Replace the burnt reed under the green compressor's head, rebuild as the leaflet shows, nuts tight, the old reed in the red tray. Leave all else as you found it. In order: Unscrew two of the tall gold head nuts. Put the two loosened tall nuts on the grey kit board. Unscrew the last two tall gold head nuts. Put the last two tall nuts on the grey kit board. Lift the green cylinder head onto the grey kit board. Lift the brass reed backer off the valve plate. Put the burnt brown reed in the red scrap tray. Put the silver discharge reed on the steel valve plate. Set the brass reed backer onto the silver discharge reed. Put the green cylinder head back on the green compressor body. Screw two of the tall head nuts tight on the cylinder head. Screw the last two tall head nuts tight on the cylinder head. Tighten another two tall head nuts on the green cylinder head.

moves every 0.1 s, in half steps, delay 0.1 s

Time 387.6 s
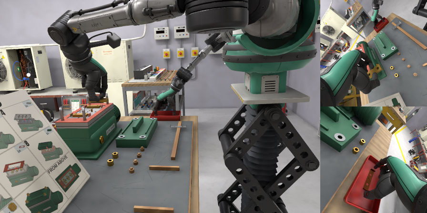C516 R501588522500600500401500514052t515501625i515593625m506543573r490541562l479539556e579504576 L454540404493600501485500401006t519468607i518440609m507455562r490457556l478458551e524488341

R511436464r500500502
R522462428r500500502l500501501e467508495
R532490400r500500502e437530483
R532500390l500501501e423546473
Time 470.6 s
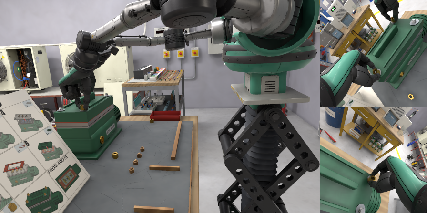C516 R423546476501600500402501521002t511534624i516559625m507544565r491541558l479541553e518499521 L434547424500600500583500444003t519467624i516442625m507456565r491459558l479459552e514483352

R503496504500534502500 L502498502500534500500
R503496504500532502500t513540478m500501499r499501499l500501499 L505498503500534500500
R503496504500522500500 L505498503500524500500t498462480m500500499r500499499
Rt516540478r500501499
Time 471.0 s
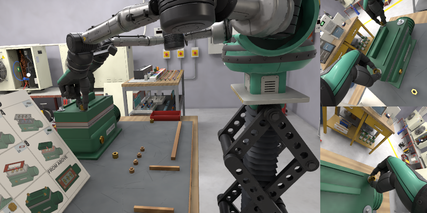C516 R423546476500600500410500543001t508535623i517558625m507544563r490542556l478542551e517499516 L434547424500600500568500427003t522467624i516442625m507455563r490459557l478458552e514485352

hold
Lt496462481i508537477r500499499
R502498502500500500500t518540478i507464479r500501500
hold
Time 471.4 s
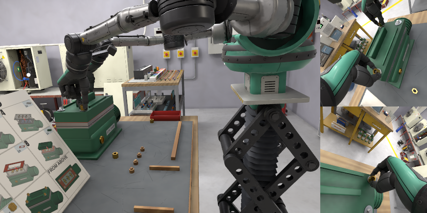C516 R423546476500600499410500544002t508535624i517558625m507545563r490543556l478542551e517498515 L434547424500600500566500425003t521467624i516442625m507455563r490458556l478458551e514486352

hold
Lt496463480i508538476
Rt516535483i505469483 Lt497467485i507533482
R503496504t507516495i501486495 Lt498485495i503515494
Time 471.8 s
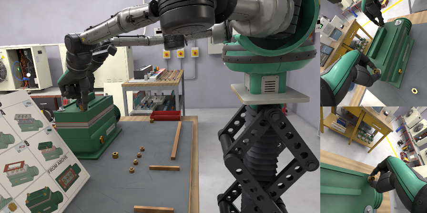C516 R423546476500600499410500544002t509535624i517558625m507545563r490543556l478542551e517498514 L434547424500600500566500425003t520467624i516442625m507455563r490457556l478458551e514486352

Rt499500500i500501500 Lt501500500i500499500
R503496504t499499500 Lt500501500i500499500
Rt500499500i500501500 Lt500502500i500499500
Rt501499499i500501499 Lt500502500i500499500
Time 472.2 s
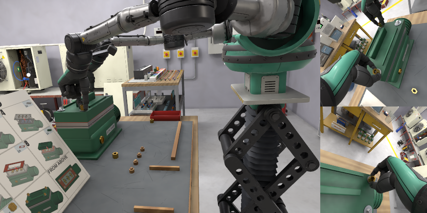C516 R423546477500600499410500544006t509532624i517561626m507545563r490543556l478542551e517498515 L434547424500600500566500425007t520469624i516439626m507455563r490457556l478458551e514486352

Rt501496499i500503499m500500501 Lt500504499i500497499m500500501r500500501
Rt503490500i499510500m500499505r500499502l500499501 Lt497508500i499490499m500500502r500503503l500502504
Rt504491501i498512500m500500506r500498506l501498505 Lt496507500i499491500m500501507r500502506l500501503
Rt504494501i498507500m499500506r500498504l500498504 Lm500501504r500501504l501503504
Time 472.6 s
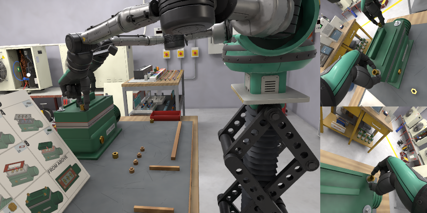C516 R423546477500600499410500545015t511526624i516567625m507544566r490542557l478541551e517498515 L435547425500600500566500425015t519474624i515433625m507455564r490459558l478460553e514486352

Rt503498500i499501500m499500506r500498507l501498506 Lt497501500i500499500m500501508r500500503l501501504
Rt502500500i500498500 Lr500500502l501501504
Rm500499504r500500505l501500504 L500498500r500500502
R500488500m500500502r500500502l500500502 L500490500m500500502r500500502l500500502
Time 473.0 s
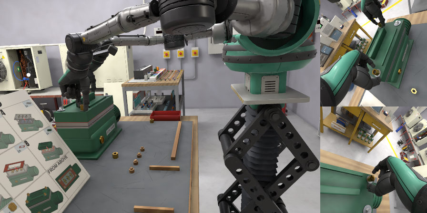C516 R423546477500600499410500544020t514523624i515572625m506544573r490540564l479539558e517498515 L435547425500600500566500425019t515477624i515430625m507457573r490460562l479461558e514486352

R502474500 L502478500r500500502
R521460507500496500500 L516460498500496500500r500500502
R547456517500492500500 L533448493500494500500r500500502
R575468531500488500500 L563460489500488500500
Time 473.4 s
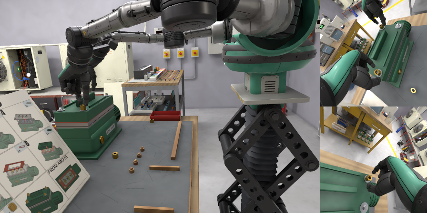C516 R425540478500600500410500543019t515523624i515571625m506544574r490540566l478539559e517497517 L436542424500600500567500426019t515477624i515430625m507457574r490460565l479461559e514485351

R599488538500484498500 L586486483500482500500
R611502540500480498500e551508616 L588528483500476500500e551498448
R615506540500478498500e561506610 L570562484500474500500
R613508540500480498500e567506601 L545588489500476498500
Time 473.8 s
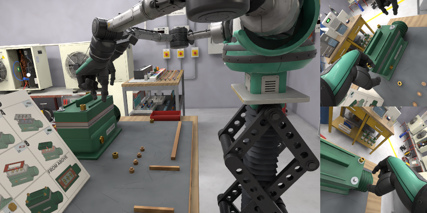C516 R445537485499600500405499532019t515523624i515571625m506544574r490540566l478539559e524498538 L452542421499600500577501436019t515477624i515430625m507457574r490460566l479461559e524483341

R609514541499480496500e572508590 L523602493500478498500
R605526541499478496500 L510606497500478498500
R601542540499476496500 L508606497500478500500
R590564533500476498500 L508600497500480500500
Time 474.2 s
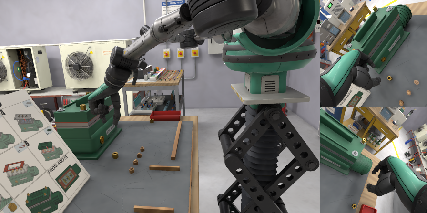C516 R466541493499600500402499518019t515523624i515571625m506544574r490540566l478539559e539499557 L456562419500600500586500449019t515477624i515430625m507457574r490460566l479461559e525487340

R575582527500476498500 L508588497500484500500
R556598522498478498500 L504566497500488500500
R541608518498478498500 L502544498500490500500
R533606515500480498500e539520517 L500522500
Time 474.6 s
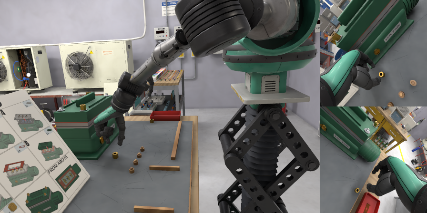C516 R479556498500600500400500504019t515523624i515571625m506544574r490540566l478539559e554504568 L458577419501600500591499457019t515477624i515430625m507457574r490460566l479461559e522495343

R528598512500482500500
R522574509500488500500
R515550506500492500500
R505524503
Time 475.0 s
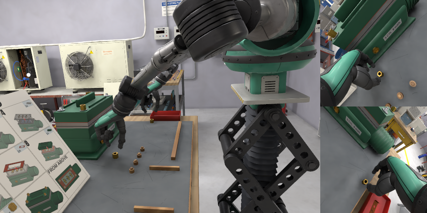C516 R485576501500600500400500491019t515523624i515571625m506544574r490540566l478539559e560509570 L458580419501600500591499460019t515477624i515430625m507457574r490460566l479461559e522496343

R502508502
R500500500
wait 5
R500500498
hold
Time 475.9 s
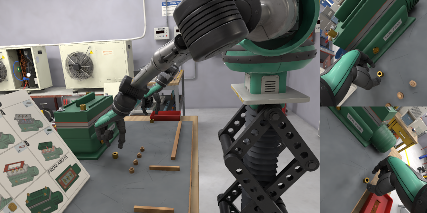C516 R485579501500600500401500490019t515523624i515571625m506544574r490540566l478539559e561509570 L458580419501600500591499460019t515477624i515430625m507457574r490460566l479461559e522496343

hold
hold
R500508502500496500500 L500508498500498502500t500501500i500499500e496496503
R500520502500492500500t501505499i501496499 L500518498500494502500t500496500i501503500e497506505
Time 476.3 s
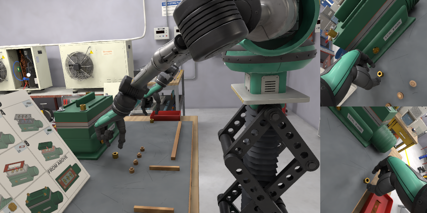C516 R485579501500600500401500489019t515523624i515571625m506544574r490540566l478539559e561510570 L458580419500600500592500460019t515477624i515430625m507457574r490460566l479461559e522496343

R500530502500492500500t501502500i500498500 L500528498t500499500i500501500e495512507
R498532502500494500500t500503500i500498500 L502532500500496500500t500498500i500502500
R500532500t500506499i500494499m500500498r500500498l501501498 L502532500t500493499i500507499m500500498r500500498l500499498
R500524500t500499500i500499500m500500501r500500501l501500500 L500522500t500499500i500501500m499500500r500500501l501500500
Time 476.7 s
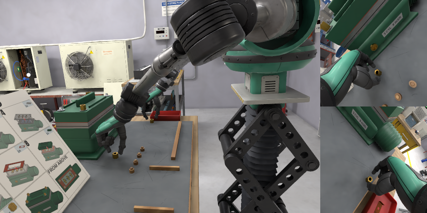C516 R485585501500600500401500484015t515526624i515569625m506544574r490540566l478539559e561511569 L458586419500600500593500463016t515475624i515431625m507457574r490460566l479461559e521498344

R502512500t500502500i500498500m500500501r500500501 L500512500t500494499i500505499m500500499r500500499l500500499
Rt500496501i499502501 Lt500504501i500497501m500500502r500500501l500500501
Rl500500501 Ll500500501
R500500500t500501500i500499500 Lt500501501i500500501
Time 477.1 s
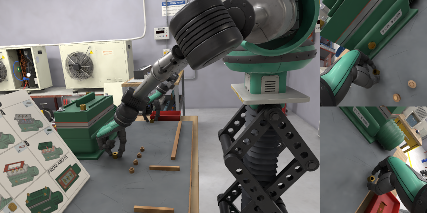C516 R485587501500600500401500484013t515527624i516567625m506543574r490540566l479539559e561512569 L458589419500600500593500463010t515471624i515435625m507457573r490460565l479461559e520500345

Rt500505500i500495500 Lt500496500i500504500
Lt500494500i500505500
Rt500504500i500495500 Lt500495500i500505500
Rt500504500i500495500 Lt500496500i500505500
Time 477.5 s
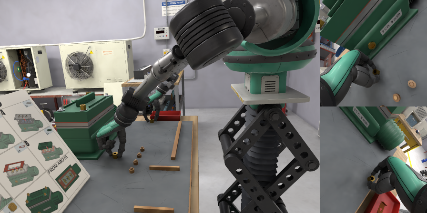C516 R485587501500600500401500484009t515530624i515565626m506543574r490540566l479539560e561512569 L458589419500600500593500463009t515470624i516436626m507457574r490460566l479461560e520500345

Rt500504500i501495500 Li500503500
Rt500502500i500498500 Lt500495498i501506498m500500499l500500499
Rt501504498i501495498m500500499r500500499l500500499 Lt501490496i502511496m500500497r500500497l500500497
Rt501510497i501490496m500500497r500500497l500500497 Lt501486495i502514495l501500497
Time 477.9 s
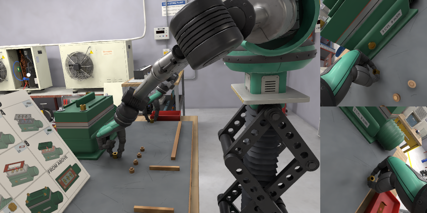C516 R485587501500600500401500484006t515532625i516561626m506544574r490540566l479539560e561512569 L458588419500600500593500463005t515468624i516439625m507457574r490460566l479461559e520500345

Rt501514495i502486495 Lm500500497r500500497
Rm500500497r500500497l501500497 Lm500500497r500500497l501499497
Rm500500497r500500497l501501497 Lm500500497
Rm500500497r500500497 Lm500500497r500500497
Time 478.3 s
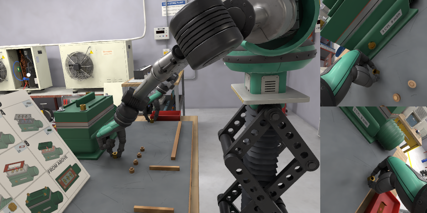C516 R485587501500600500401500484004t515533624i516560625m506544571r490540563l479539556e561512569 L458589419500600500593500463004t515467624i516440625m507457570r490460562l479460555e520500345

Rm500500497r500500497l500500498 Lm500500497r500500497l500500498
Rm500500497r500500497l500500498
R500496500 L500496500m500500497r500499497l500500498
R500490500m500500497r500501497l500501498 L500490500
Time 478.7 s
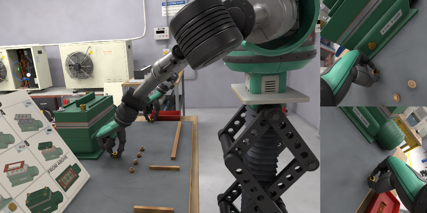C516 R485587501500600500401500484004t515533624i516560625m506544568r490540559l479540554e561512569 L458589419500600500593500463004t515467624i516440625m507456567r490460559l479460553e520500345

R500482500 L500482500m500500497l500499499
R500476500m500500497 L500476500
R500476500 L500476500m500499498r499499499l500499499
R500480500m500501498r499501499l500501499 L500482500
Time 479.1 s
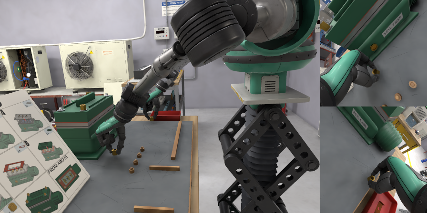C516 R485584501500600500401500484004t515533624i516560625m506544565r490541557l479541552e561511569 L458585419499600500593500463004t515467624i516440625m507456564r491459557l479459552e521498344

R500488500 L500490500
hold
Rm500500499r500502499
hold
R500498500 L502496500
R500488500 L500486500
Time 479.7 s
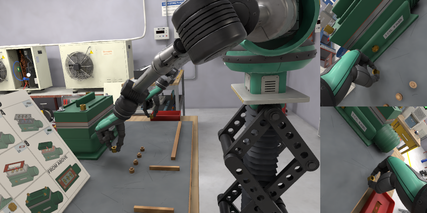C516 R485582501500600500401500484004t515533624i516560625m506545563r490543556l478542551e561510570 L458583419500600500593500463004t515467624i516440625m507455563r490458556l478459551e521497344

R498472500 L498468500
R490448497500502500500 L496440501500502500500
R479426493500504500500e484472500 L496414503500504500500e510462488
R460412488500510500500e467472493 L495394505500506500500e510454488
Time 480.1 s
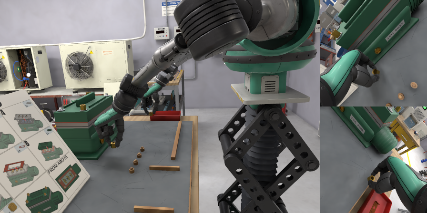C516 R485578501500600500401500484004t515533624i516560625m506545562r490543556l478542551e561509570 L457579418500600500593500463004t515467624i516440625m507455563r490458556l478459551e522495342

R445410484500514500500e453476483 L493386505500506500500
R437412481500516500500e444480474 L491386505500506498500
R432410480500516500500 L484386504500506498500
R434412477500516500500 L465396509500508498500
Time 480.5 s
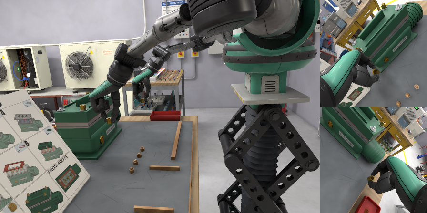C516 R474559498500600500400500493004t515533624i516560625m506545562r490543556l478542551e553503567 L456555420499600500591501459004t515467624i516440625m507455563r490458556l478459551e525486340

R434414475500516500500 L439410513500508500500
R431422468500518502500 L414442517500508500500
R425432456500518502500 L396470519500506500500
R424452438502518502500e424476420 L386492521500506500500e440496574
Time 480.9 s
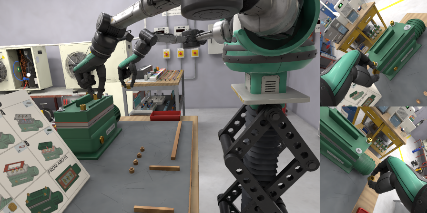C516 R461541493500600499400500505004t515533624i516560625m506545562r490543556l478542551e540499559 L445537422500600500589500454004t515467624i516440625m507455563r490458556l478459551e521481345

R428472426502516502500e428480412 L384500519500506500500e441502581
R441496428500514502500e439490412 L395506515e449510576
R452508438500512502500 L415512515500504502500e460516571
R472520462500508502500 L447522510e476520546
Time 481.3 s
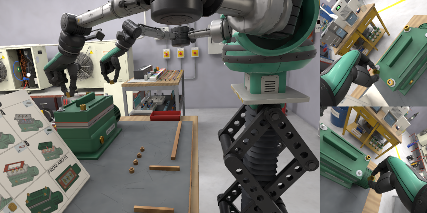C516 R447535479500600500401500516004t515533624i516560625m506545562r490543556l478542551e526495542 L423536426501600500587499450004t515467624i516440625m507455563r490458556l478459551e509482360

R487522484 L474526504
R498518498 L492520501
hold
R502500500
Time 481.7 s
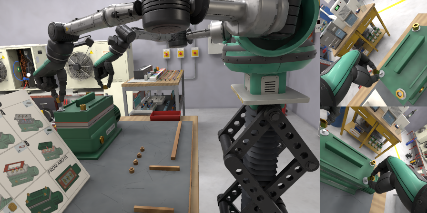C516 R443539474500600500402500520004t515533624i516560625m506545562r490543556l478542551e523497536 L415540427501600500586499449004t515467624i516440625m507455563r490458556l478459551e505485367

hold
L500500498
hold
R500500500
R500502500 L502500500500500502500
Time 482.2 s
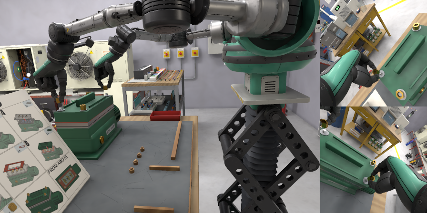C516 R443539474500600500402500520004t515533624i516560625m506545562r490543556l478542551e523497536 L415540427500600500586500449004t515467624i516440625m507455563r490458556l478459551e505485367

R500506498 L502500500503500504500
R502510498 L502502500
R502514498 L500504500
R500516500 L500508500500500502500
